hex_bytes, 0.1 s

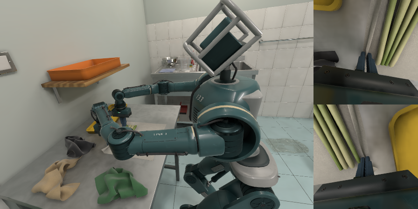R -261 496 793, -2 100 -1, -96 -1 27, 2. L -306 496 627, -1 100 0, 96 1 -27, 7. Base. Camera 1330, -4 42 91, 99 10 0

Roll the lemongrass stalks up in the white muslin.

8007FA80080A80380CF92800800800800800800F47800800800
